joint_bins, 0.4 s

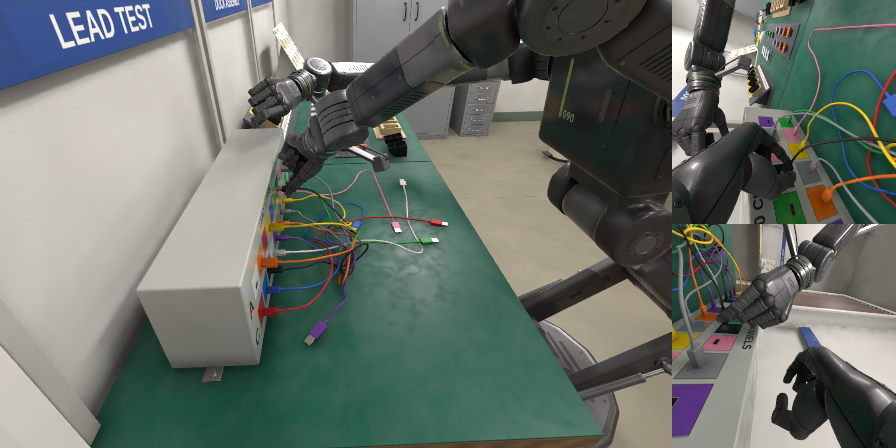R joints 79 34 -65 66 135 -30 -120, 727 -100 194, 84 34 -42, -17 91 37, 6, tips 17 32 106, 18 62 108, 6 43 74, -10 40 66, -21 39 59. L joints 123 6 -147 77 30 11 50, 645 -10 96, 59 -2 -81, 1 100 -2, 4, tips 16 -33 124, 16 -59 126, 7 -45 63, -10 -43 55, -22 -42 50. Torso joints 223. Base. Camera 572 622 431, -2 -83 -56, -100 4 -2

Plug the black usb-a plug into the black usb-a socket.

128 128 128 128 128 128 128 16 128 128 128 128 128 128 128 128 128 128 128 128 128 128 128 128 128 128 128 128 128 128 0 128 121 125 129 134 125 128 128 128 128 128 128 128 128 129 128 128 128 128
